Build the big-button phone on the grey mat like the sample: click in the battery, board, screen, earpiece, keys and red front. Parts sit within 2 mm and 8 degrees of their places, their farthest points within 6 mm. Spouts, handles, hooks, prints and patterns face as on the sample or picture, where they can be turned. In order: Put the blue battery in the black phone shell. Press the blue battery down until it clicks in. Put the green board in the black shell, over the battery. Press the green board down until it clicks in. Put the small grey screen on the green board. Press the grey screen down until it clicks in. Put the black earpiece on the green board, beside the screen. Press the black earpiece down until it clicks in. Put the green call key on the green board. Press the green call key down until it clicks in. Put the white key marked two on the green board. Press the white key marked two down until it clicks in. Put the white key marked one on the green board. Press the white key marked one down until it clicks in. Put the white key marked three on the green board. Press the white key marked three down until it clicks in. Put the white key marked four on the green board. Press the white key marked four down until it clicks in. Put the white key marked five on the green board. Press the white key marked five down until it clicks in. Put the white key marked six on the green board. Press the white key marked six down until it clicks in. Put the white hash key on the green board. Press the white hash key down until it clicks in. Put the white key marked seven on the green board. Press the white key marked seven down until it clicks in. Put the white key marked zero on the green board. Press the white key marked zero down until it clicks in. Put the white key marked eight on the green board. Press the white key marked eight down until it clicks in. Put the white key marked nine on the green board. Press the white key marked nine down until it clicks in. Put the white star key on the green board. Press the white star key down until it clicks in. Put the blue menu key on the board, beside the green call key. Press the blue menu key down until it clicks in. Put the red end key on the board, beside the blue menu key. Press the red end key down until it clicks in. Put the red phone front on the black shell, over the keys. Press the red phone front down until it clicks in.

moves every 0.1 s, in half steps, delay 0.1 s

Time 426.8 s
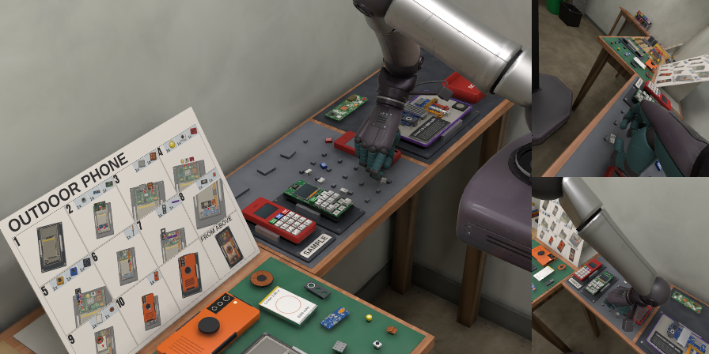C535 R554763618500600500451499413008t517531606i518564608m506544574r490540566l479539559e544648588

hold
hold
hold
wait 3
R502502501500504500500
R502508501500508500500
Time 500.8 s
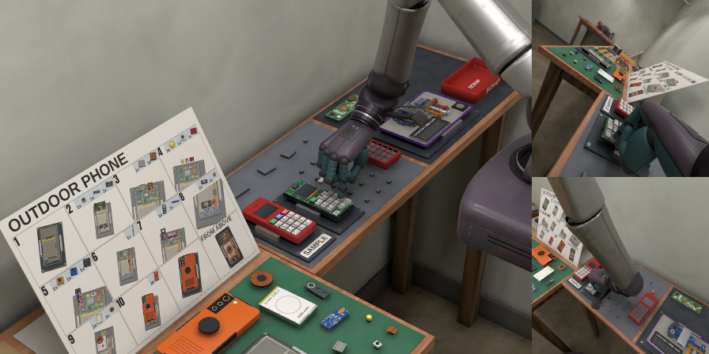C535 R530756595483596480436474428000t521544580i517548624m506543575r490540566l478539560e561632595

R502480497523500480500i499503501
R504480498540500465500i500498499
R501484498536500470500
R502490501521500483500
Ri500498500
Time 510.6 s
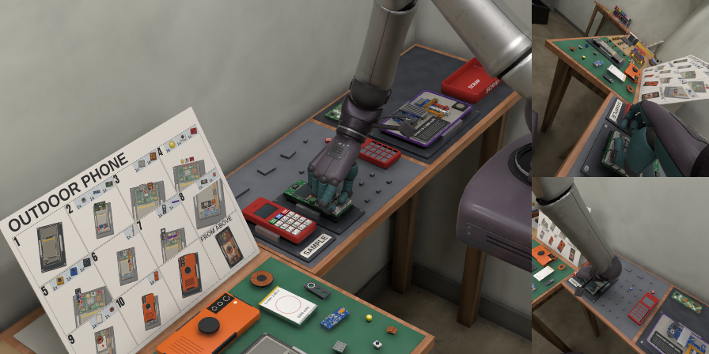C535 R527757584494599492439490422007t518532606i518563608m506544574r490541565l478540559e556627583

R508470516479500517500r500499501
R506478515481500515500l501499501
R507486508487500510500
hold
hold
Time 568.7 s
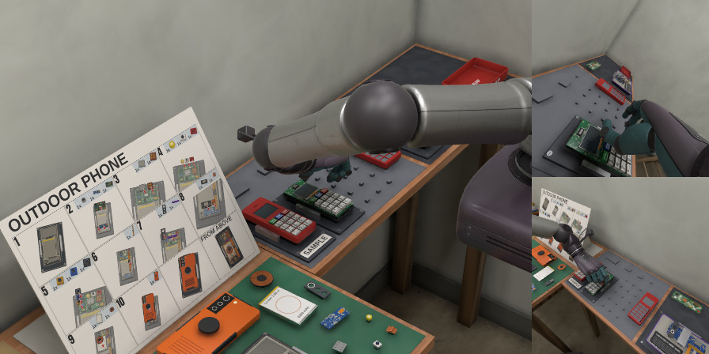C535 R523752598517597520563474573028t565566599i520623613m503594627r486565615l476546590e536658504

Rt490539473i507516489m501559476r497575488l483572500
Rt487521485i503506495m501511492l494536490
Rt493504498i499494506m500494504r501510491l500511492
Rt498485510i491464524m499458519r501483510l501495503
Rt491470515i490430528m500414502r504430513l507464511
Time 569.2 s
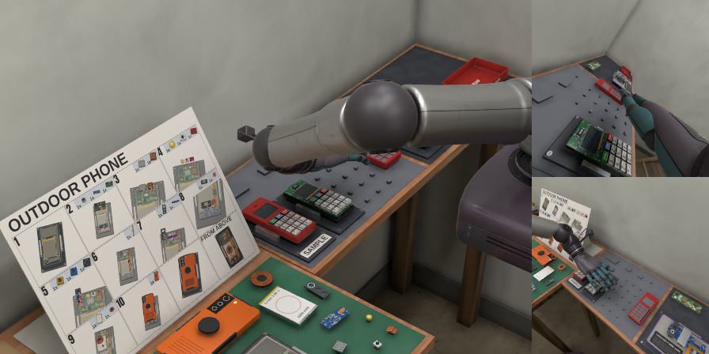C535 R523752598517597520563474573018t556600577i522630610m504636616r483637605l459614593e536657504

Rt480458510i495423516m502408466r506404480l516430493
Rt470456498i500443502m503441450r506425454l516434466
Rt475468494i502471496m502481463r503469453l506462460
Rt486483495i500490498l505491473
Rt493494497i500496499r500500492
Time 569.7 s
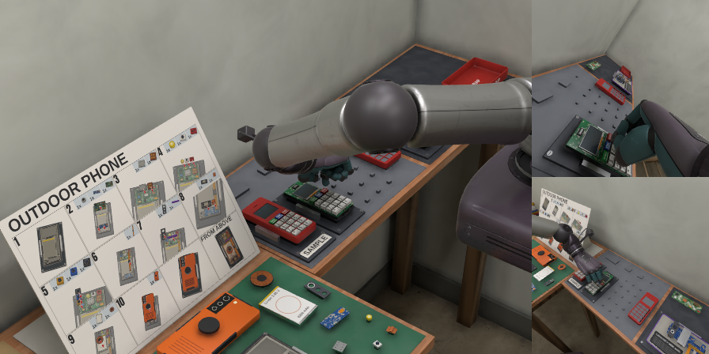C535 R523752598517597520563474573000t526547584i517552626m506544576r490540571l476538566e536657504

R503502500t497498498i500497499l501500496
R503510500m500500499
R503520500
R502524501
R502524501500500500500
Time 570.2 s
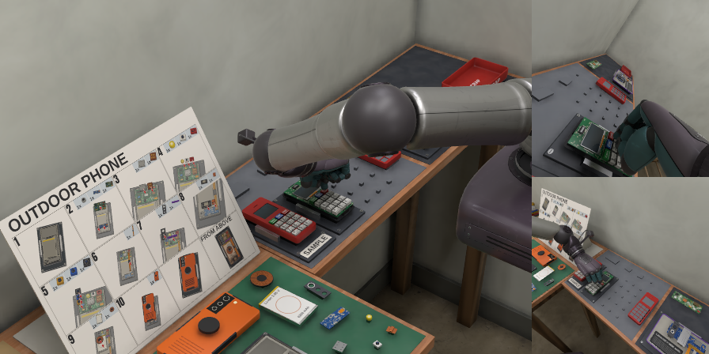C535 R523755597517597520563474573000t521544581i517548624m506544574r490540566l478538560e535659504

R502522501
R503526500
R503528500
hold
hold
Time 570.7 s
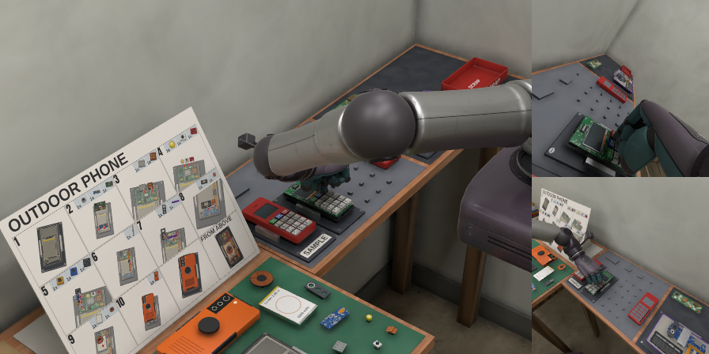C535 R523756598517596521563473573000t521544581i517547624m506544574r490540566l478538560e535661504

R502508501494500501500
R505492504492494504500i500501500
R512478517488472506500
R521468531485444509500i500499500
R530472543484420508500i500500501
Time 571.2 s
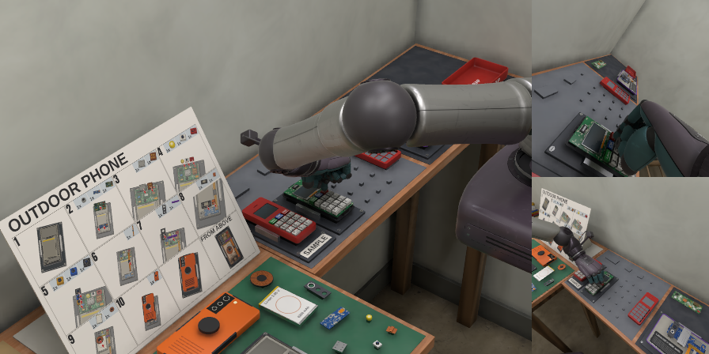C535 R524754600512598517553479583000t521544581i517548624m506544574r490540566l478538560e537654505

R533484548484406508500
R534494551484400505500
R533498553480398503500
R533498553481396498500e501416662
R531498552481396498500e510426687
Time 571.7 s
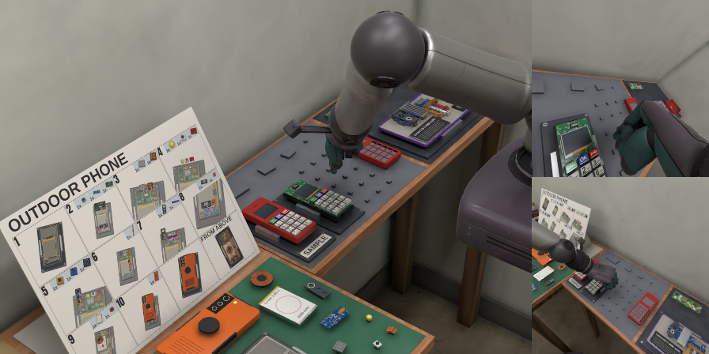C535 R529752610501600508491492599000t521544581i518547624m506544574r490540566l478538560e539639517

R529500550481396495500e525440694
R528500549482396494500
R528500552489396494500
R530500553494396495500
R531502552498396499500e521526624
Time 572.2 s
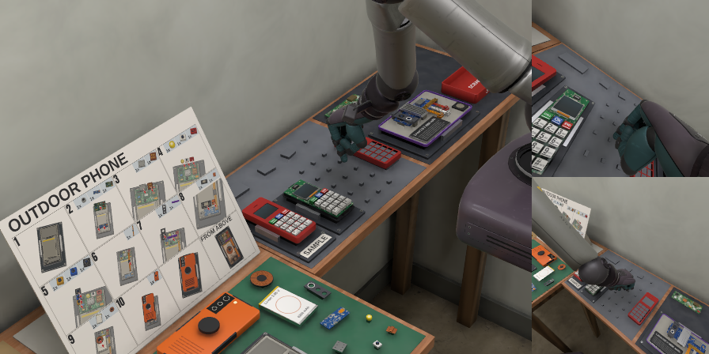C535 R535752622504600498419505558000t521544581i518547624m506544574r490540566l478538560e545627562

R534504551499396502500e515540612
R534504551499396504500e512552605
R534504554499396504500e514558599
R534504554499396504500
R534506551498396503500
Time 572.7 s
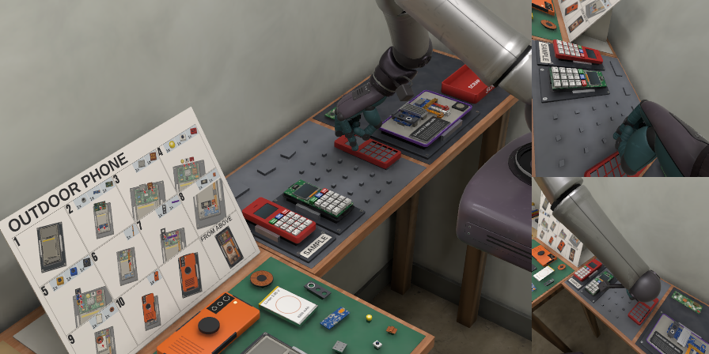C535 R542753634503600501402503483000t521544581i518547624m506544574r490540566l478538560e548637584

R531506549496400505500
R529506545496408505500
R524510538498426503500
R518514529499444502500
R511520516499466502500
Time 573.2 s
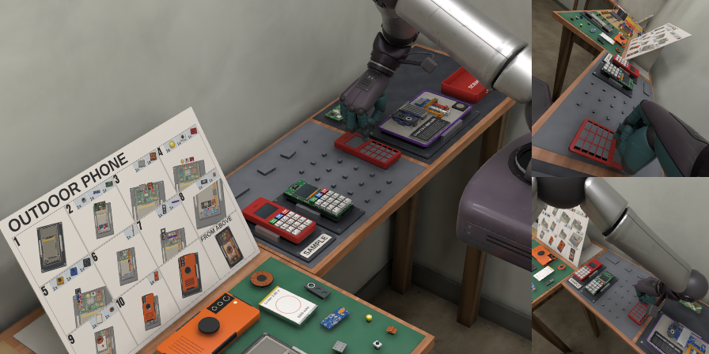C535 R547755643500600500432500427000t521544581i518547624m506544574r490540566l478538560e551650598

R505522506
R503516500
R501508498
hold
hold
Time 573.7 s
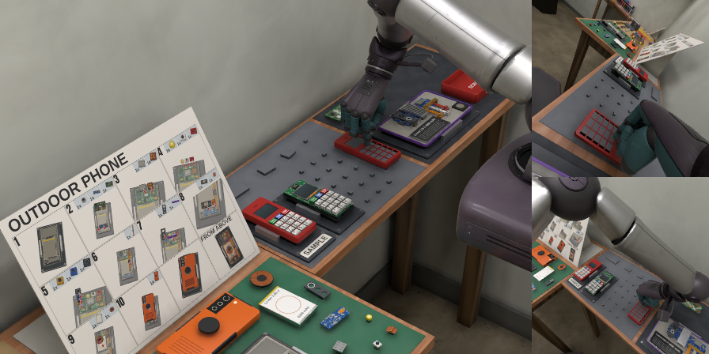C535 R547759644500600500437500422000t521544581i518547624m506544574r490540566l478538560e551653600

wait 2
Rt500500502i499504501m500500501
Rt499498517i499518504m499500511
Rt496481538i500536505m499514535
Rt495458540i504546501m499544547l501501500
Rt495448524i505538498m501558537
Ri503526496
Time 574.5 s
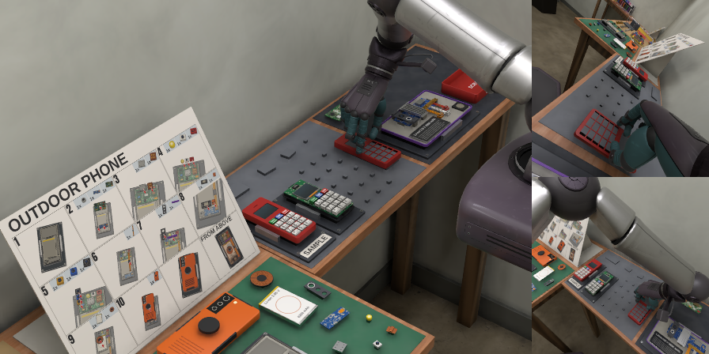C535 R547759644500600500437500422062t516508625i520589628m505581623r490540566l478539560e551653600

Ri504517496m501525502
Rt500493499
hold
hold
R503508500500504500500t500510501i500494501m500494500
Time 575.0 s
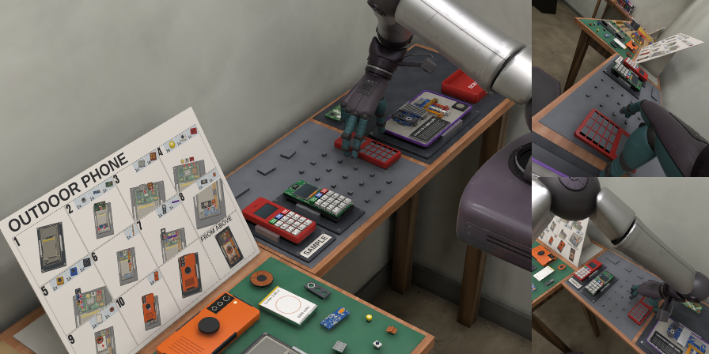C535 R547759644500600500437500422096t515488623i524605624m506606625r490540566l478539560e551653600

R503516502500506500500t500511501i500488501m500488500
R504520501t499515501i500487501m500488500
R502520501t499512500i500489500m500488500
R501514498t500506500i500496500m500495500
Rt500504500i500497500m500495500
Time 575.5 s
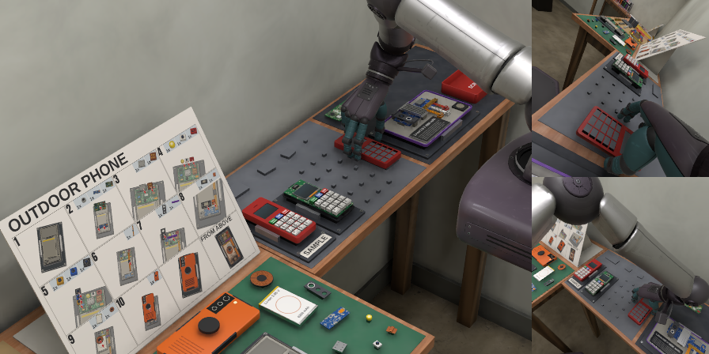C535 R548762644500600500435500424070t515505624i524590626m506591625r490540566l478539560e552655601

Rt500502500i500497500m500496500
hold
Rt500502500i500501500m500499500
Rt500504500i500497500m500496500
Rt500504500m500495500
Rt500504500m500495500
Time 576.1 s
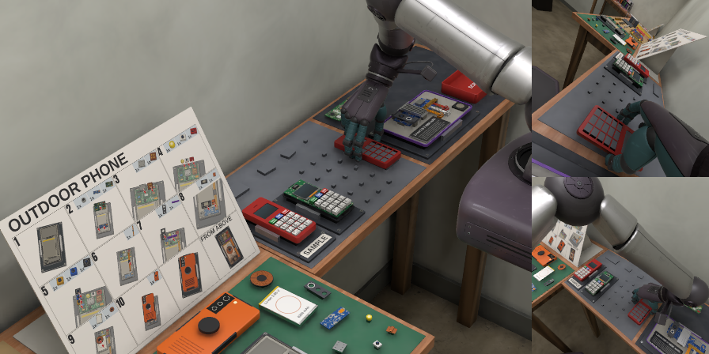C535 R548763644500600500435500424061t515510624i524586626m506585626r490540566l478539560e551656601

Rt500499500i500496500m501500500
Ri500496500
hold
Rt500504500i500500499m500498500
Rt501511499i500498499m499495499r500501498l501500498
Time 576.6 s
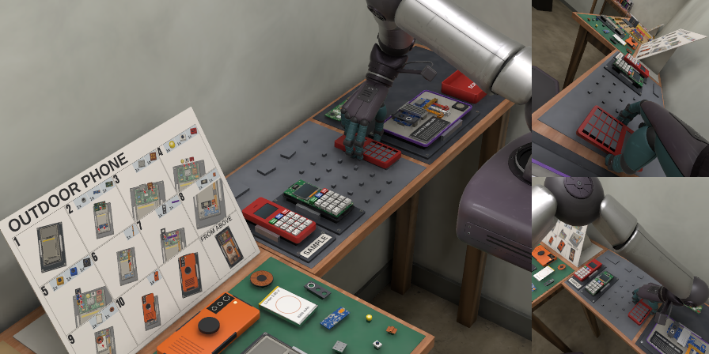C535 R548763644500600500435500424059t515509624i524582626m507583626r490540566l478539560e552656601

Rt501516499i500495500m499492499r500500497l501500497
Ri499493500
R501496498t501515499i499491500m500491499r500500497l501500497
R501484498m500491498r500500497
R498468493t500515498l501500498
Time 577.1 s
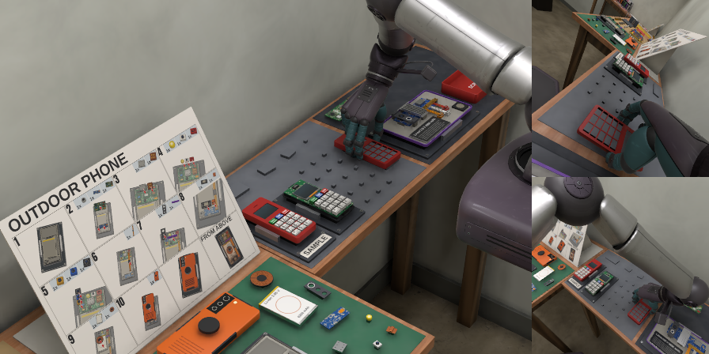C535 R548762644500600500435500424055t515511624i523582626m506582626r490540562l479539556e552655601

R483458467r500500497l500500498
R463458436
R448468410i500493499r500501497l500500498
R441480396500498500500
R439486392m500493499r500501498l500501498
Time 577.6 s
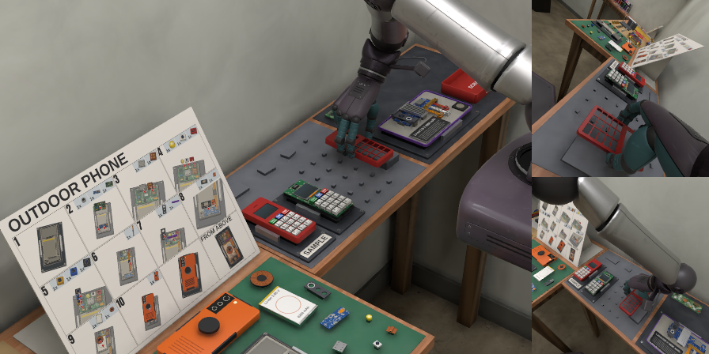C535 R541755633500600500435500424055t515511624i524581625m506581625r490540559l479539553e548647593

R437488391
R437488391498498499500
R439490392r500501499l500501499
R441490399500498500500
R448492407
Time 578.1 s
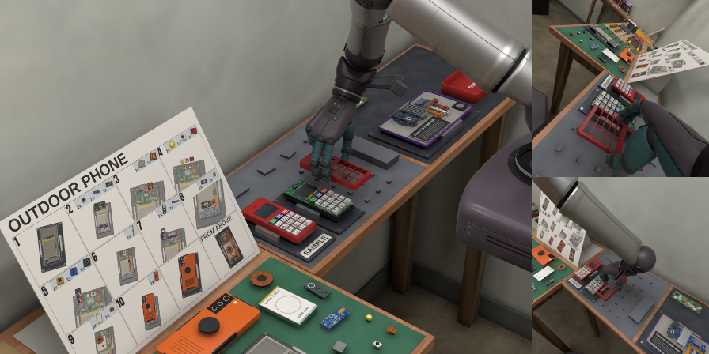C535 R526753608501600500436500423055t515511624i524581625m506582625r490542557l478541551e542637572

R459498426499498502500r499501499l500501499
R472504448
R486514472
R494518488e488516493
R500514497
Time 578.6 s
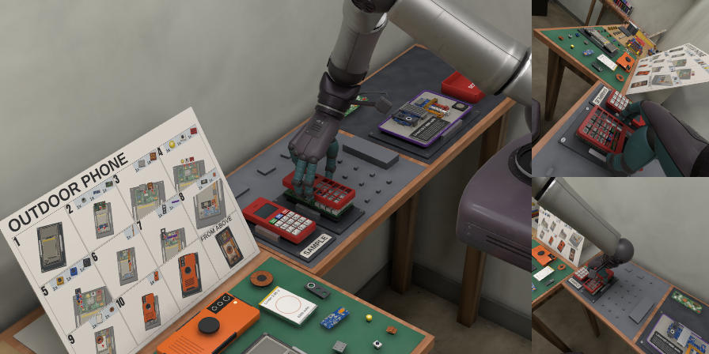C535 R519754596500600499437500423055t515511624i524581625m506582625r489542556l478542551e540635565

hold
hold
R503500500
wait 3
R504504501
R504508501501500498500
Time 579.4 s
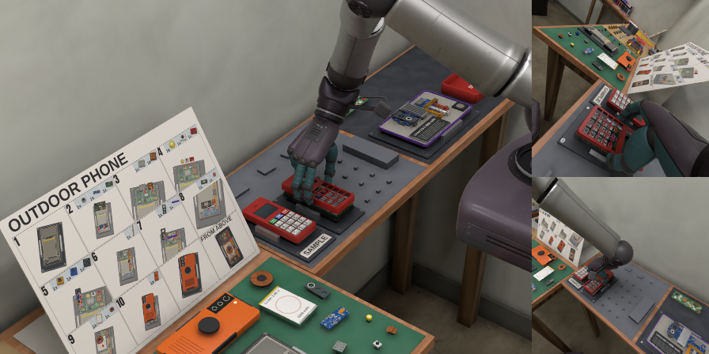C535 R519755596500600499437499422055t515511624i524581625m506582625r489542556l478542551e539637565

R503510502
R502508501
R502508501
R503506500
R504506501
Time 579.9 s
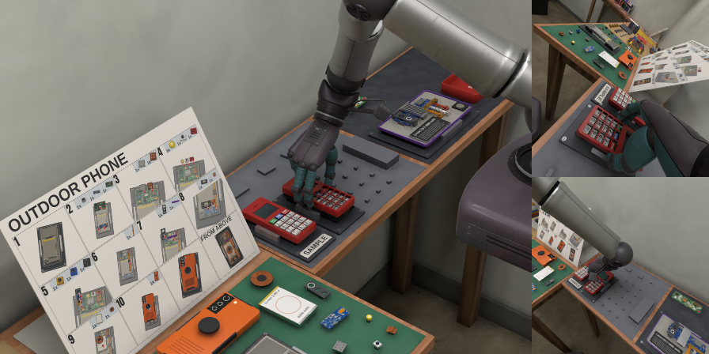C535 R519758597501600500437500422055t515511624i524581625m506582625r489542556l478542551e538638565

R504506501
hold
R503504500
hold
R503502500
